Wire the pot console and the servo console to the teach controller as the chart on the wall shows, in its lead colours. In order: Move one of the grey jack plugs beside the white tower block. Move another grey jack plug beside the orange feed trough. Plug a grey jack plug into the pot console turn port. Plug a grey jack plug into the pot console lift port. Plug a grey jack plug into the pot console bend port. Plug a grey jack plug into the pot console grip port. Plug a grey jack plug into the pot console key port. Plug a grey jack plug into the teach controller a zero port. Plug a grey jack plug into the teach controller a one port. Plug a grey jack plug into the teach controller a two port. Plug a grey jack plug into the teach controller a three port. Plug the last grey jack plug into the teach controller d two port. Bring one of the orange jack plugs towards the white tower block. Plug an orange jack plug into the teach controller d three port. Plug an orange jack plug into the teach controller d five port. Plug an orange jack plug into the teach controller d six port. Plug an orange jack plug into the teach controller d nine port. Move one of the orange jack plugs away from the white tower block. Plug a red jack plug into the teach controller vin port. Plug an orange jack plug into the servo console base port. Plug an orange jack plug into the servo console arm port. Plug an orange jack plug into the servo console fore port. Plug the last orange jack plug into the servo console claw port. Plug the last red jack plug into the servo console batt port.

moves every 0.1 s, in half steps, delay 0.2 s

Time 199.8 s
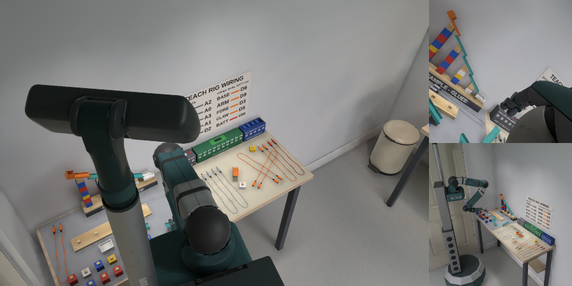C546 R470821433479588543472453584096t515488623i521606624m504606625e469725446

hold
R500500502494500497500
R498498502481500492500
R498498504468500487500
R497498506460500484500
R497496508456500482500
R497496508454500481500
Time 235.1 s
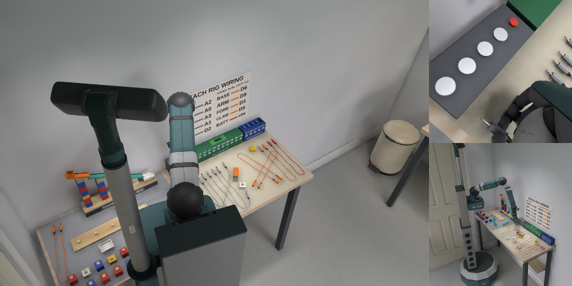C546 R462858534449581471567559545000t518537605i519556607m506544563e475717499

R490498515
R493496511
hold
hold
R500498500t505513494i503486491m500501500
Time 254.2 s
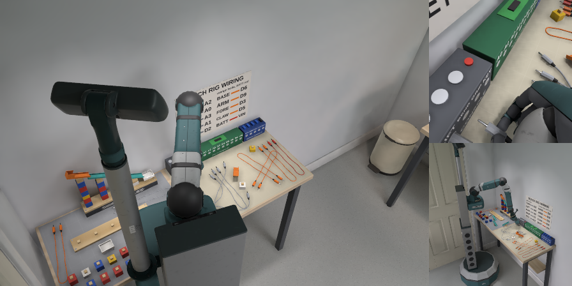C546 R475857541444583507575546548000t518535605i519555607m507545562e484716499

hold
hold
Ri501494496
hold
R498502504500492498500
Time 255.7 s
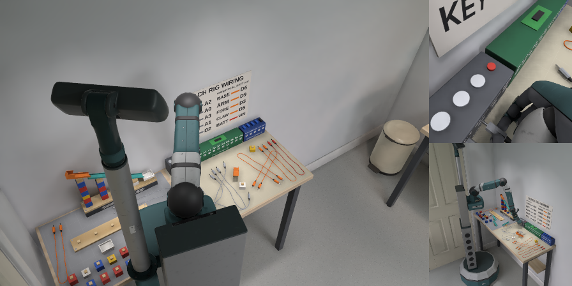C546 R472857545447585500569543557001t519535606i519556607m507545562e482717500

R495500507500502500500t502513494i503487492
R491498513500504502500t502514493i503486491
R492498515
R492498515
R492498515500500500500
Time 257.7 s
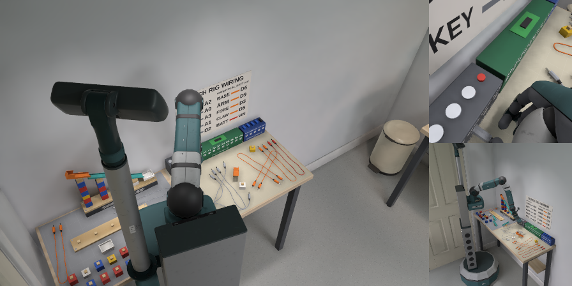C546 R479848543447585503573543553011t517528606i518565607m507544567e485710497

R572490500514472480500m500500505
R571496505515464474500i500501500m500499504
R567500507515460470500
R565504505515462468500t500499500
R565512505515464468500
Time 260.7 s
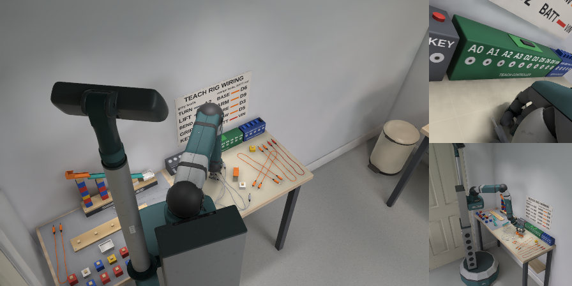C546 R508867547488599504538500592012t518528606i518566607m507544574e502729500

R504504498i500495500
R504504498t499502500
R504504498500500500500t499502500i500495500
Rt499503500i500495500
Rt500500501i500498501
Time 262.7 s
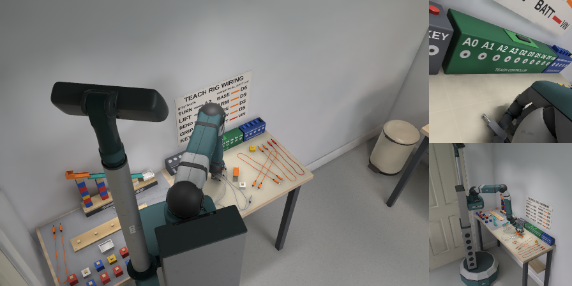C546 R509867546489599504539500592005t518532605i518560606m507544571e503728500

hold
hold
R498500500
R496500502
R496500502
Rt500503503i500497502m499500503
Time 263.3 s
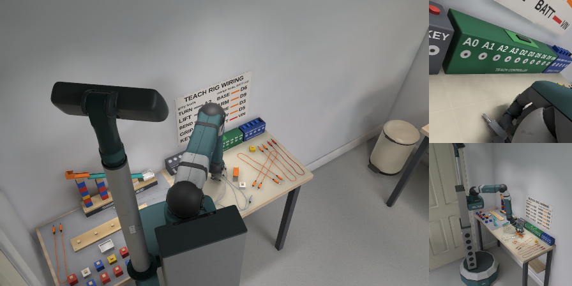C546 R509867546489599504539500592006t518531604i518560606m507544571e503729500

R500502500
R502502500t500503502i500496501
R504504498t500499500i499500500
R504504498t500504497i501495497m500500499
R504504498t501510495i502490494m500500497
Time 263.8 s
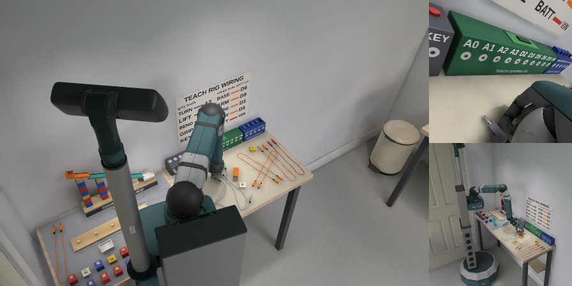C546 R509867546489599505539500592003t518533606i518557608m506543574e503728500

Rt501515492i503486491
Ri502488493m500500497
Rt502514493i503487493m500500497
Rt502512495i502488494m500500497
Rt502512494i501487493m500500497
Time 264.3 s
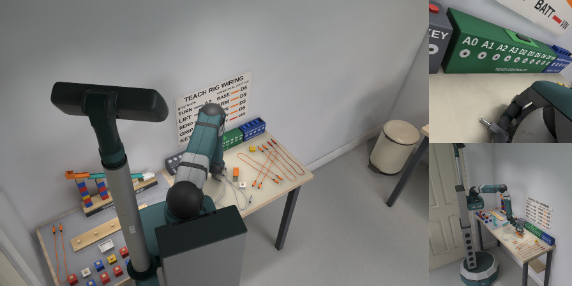C546 R509867546489599504539500592000t517536604i519556606m506543569e503729500

Rt502513493i503486492m500500497
Rm500500497
R500498500m500500497
R500494498
R500474500t502511495i502488493m500501498
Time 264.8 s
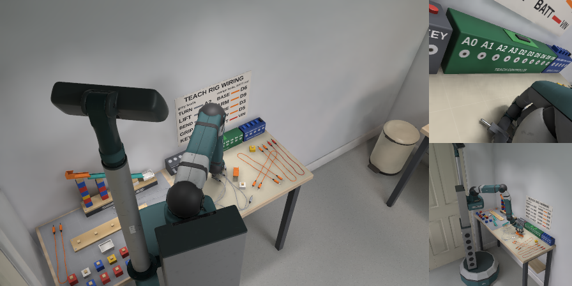C546 R509867546489599504539500592000t517536605i519555607m506544565e503728500

R500448500500502502500t502507497i501492496
R492426499497504506500t502505498i501494497
R479412494491510511500m500501499
R467428491484518520500t502507497i502492495
R459456488477528529500t502509496i502490494
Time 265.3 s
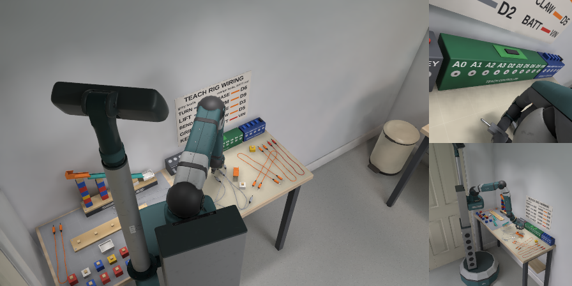C546 R507853545485599503542504590000t518535605i519556608m506545563e501714496

R454482487471536531500t502511495i502489493
R453494489469538529500t502512494i500487492
R450500487469540525500t502514493i500486491
R450504487468540522500
R451516489470536517500
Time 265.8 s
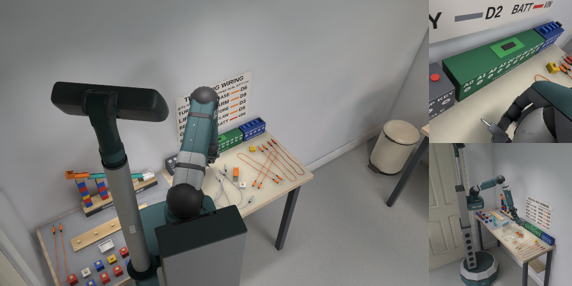C546 R495847542459591489563537569000t518535605i519555607m506545562e495706495

R447532496471530513500
R453544509481518506500
R462548524490504503500
R478536524
hold
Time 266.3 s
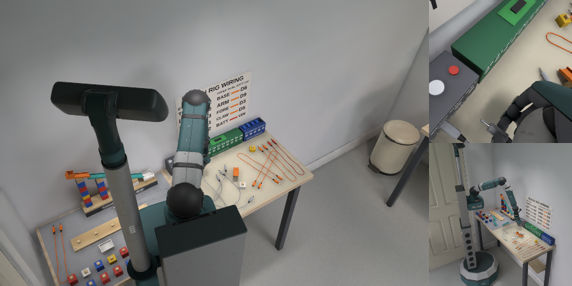C546 R481856543448583480571555544000t517536605i519555607m506545562e488716499

R500502502t503514493i502487492
R500500500502500500500t503510495i502491494
R500500500t502505498i500494497
Ri499494496
hold
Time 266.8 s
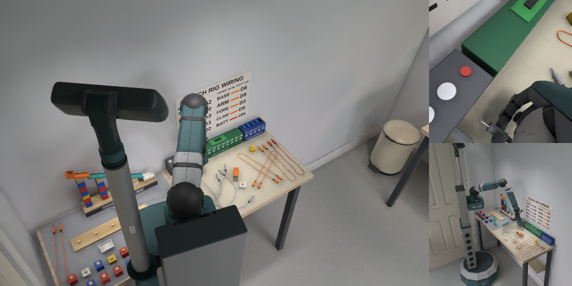C546 R481857544448583481571555545000t518535605i520556608m506545562e488718500

hold
hold
R497502508498494500500
R492504515496490498500
R488504517496492500500
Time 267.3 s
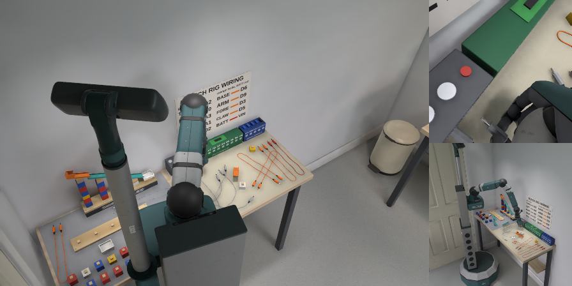C546 R481857545448583479569555546001t518535606i519556607m506545562e487718500

R488504517498494500500
R490502517
R492500515
R495498509
Rt502507497
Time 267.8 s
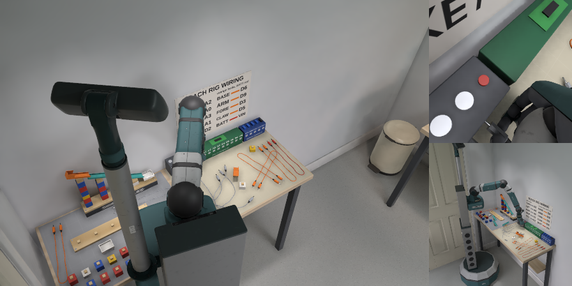C546 R478858548449583476568556548001t518535606i519556607m506545562e486722501

Rt502508496i502492495
Rt502510495i502490494
R498500502t502512494i502488493
R495500507t502514493i502487492
R493500513500502500500i503486491
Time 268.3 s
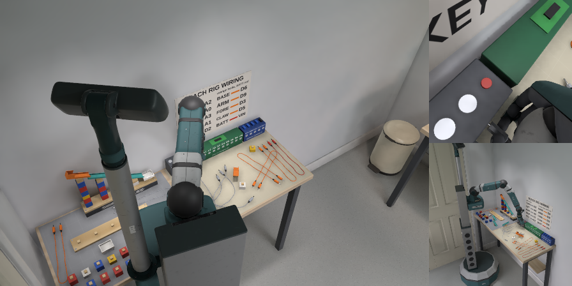C546 R478858549449583476568556548000t518535605i520555607m506545562e485722501

R492500515
R490500515
R492500515
R493500513
hold
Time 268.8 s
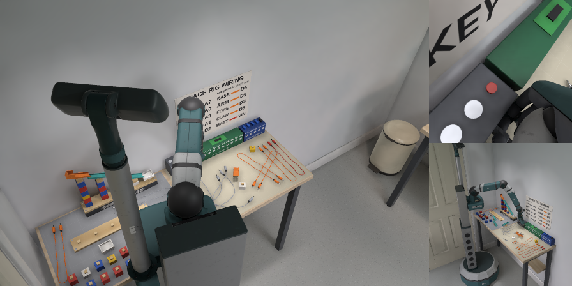C546 R477858551449583476568556547000t517536605i519555607m506545562e485723501

hold
R500500502500502500500
R504500496t503510495i502489494
Rt501504498i501496498
R502498500t499499500i499501500
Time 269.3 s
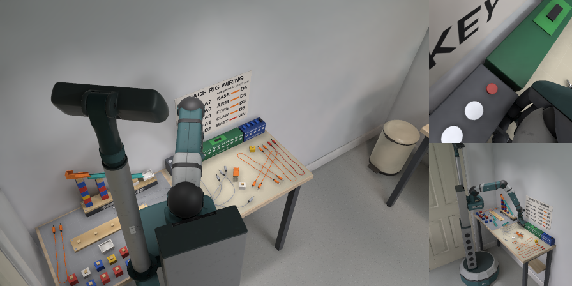C546 R477858550448583477569556546000t518536605i519555607m506545562e485723501

R510486501500502500500t499497500i498503499
R522470498500504500500t499495500i499504499
R530452483502504500500t500492501i499509500m500499505
R526444465506498499500t500496501i499507501m500499506
R491458449512480497500m500500506
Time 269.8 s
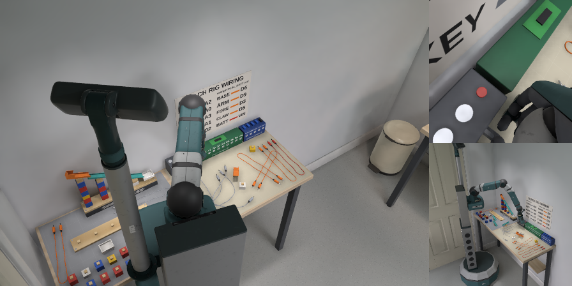C546 R481850548448583479570555546010t517529606i518563607m506545565e487717499

R451480441518464496500m500500506
R431494441519454494500m500500505
R432496445521450492500m500499505
R436498446523450491500t501501500i500499500
R436500446525452491500
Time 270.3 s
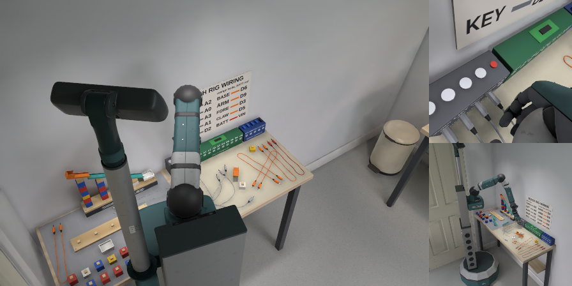C546 R469846534461589478550541576011t517528606i518565608m506544573e481705495

R434500449525452491500t500503499i500497499m500500499
R434500449523452491500t500500499i500499500m500500501
R436502446523452491500t500502499i500498499m500500499
R434508445525452491500t500499500i500500501m500500501
R432518443525452491500t500501500i500498499m500500499
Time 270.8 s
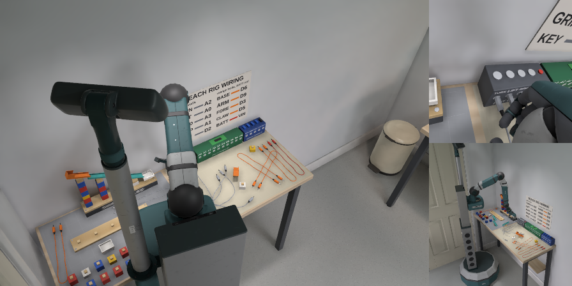C546 R456846522476596484518521596008t517530605i518564607m506543574e469703493

R431530441523452491500t500500501i500500501m500500501
R438540446519458494500t500500501
R449542457516468496500
R469528475510482499500
hold
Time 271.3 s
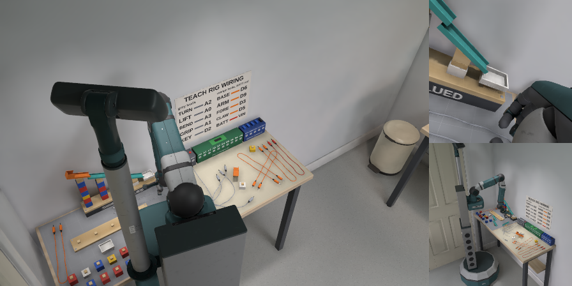C546 R440855508488599497478501598008t517531606i518564608m506543574e453714493

hold
hold
R481524494500496500500
R469548489500490500500
R471556491
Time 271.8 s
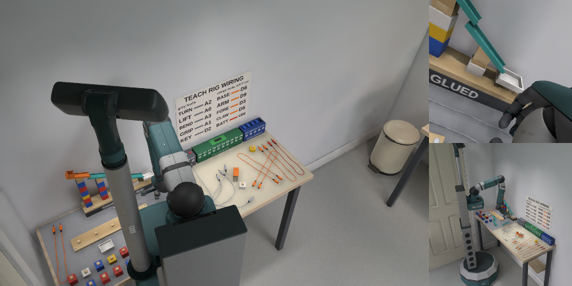C546 R438859507488599497475500597008t517531606i518564608m506543574e450718493

R483546496500496500500
R494526499
R498510498
hold
Rt500505500i500495500
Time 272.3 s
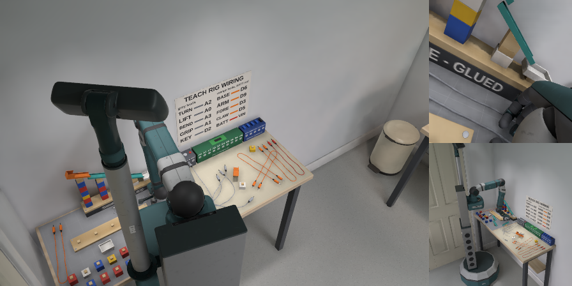C546 R434867506488599497472500596008t517531606i518563608m506543574e446728494

hold
hold
Ri501495500
R502500500i501495500
Rt500501500i501495500
Rt500502500i500495500
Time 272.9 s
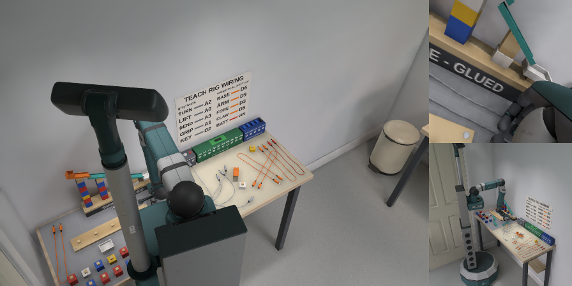C546 R434867506488599497472500596000t517535606i518558608m506543574e446728494

Rt500503500i500495499
Rt500503500i500495499
Rt500504500i501495499
R502500502t500504500i501496499
R517496510500506500500t500505500
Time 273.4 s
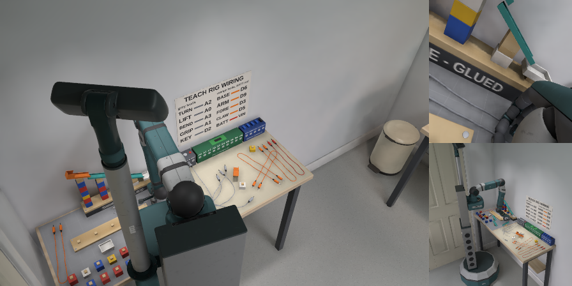C546 R434867506488599497472500596000t517538607i519551608m506543574e446728494

R534492518500512500500t500503498i500497498
R545484525500514500500t501510494i502490493m500500497
R547474527500514500500t502515490i503485489
R545464527500514500500t502511493i503489492m500500497
R545460525500514500500t501509494i502492494m500500497
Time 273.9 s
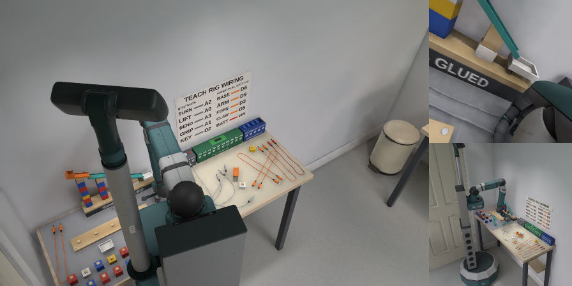C546 R441864510488599498480500598000t517539607i519551608m506543573e454724496

R547458527500514500500m500500497
R547462527500514500500m500500497
R547468529500514500500t501509495m500500497
R549476529500514500500m500500497
R549482529500514500500m500500497
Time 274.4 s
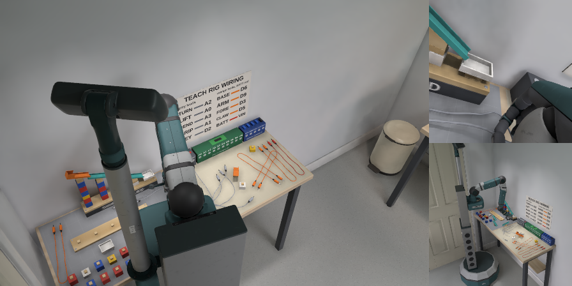C546 R454853518487599499494500600000t517539607i519551608m506543568e465714496

R545488527500512500500m500500497
R530492517500508500500
Rm500501498
R504500500
Rm500501499
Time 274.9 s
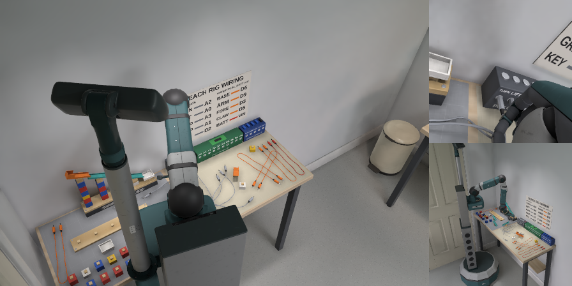C546 R463850523487599501503500600000t517539607i519551608m507544564e472710497

hold
hold
hold
R500498502501488492500
R500498504504476483500
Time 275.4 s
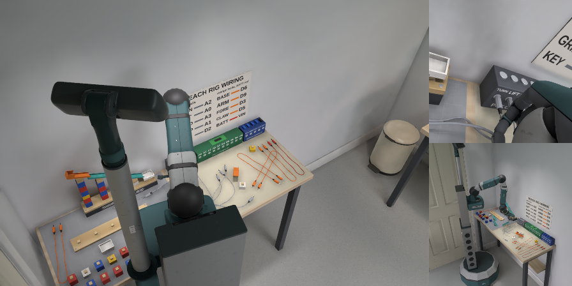C546 R463851523487599501503500600000t517539607i519551608m507545563e472711497

R502496504508468477500
R502496502509464473500
R502496502509460471500
R502498502509460471500
R502498502509462471500
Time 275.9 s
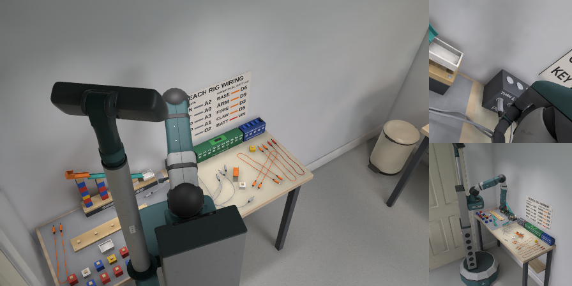C546 R464850524508600506474496596000t517539607i519551608m507545563e471710496

R502498502509462471500
R502498502509466473500
R502498502508474479500
R500500500505484487500
hold
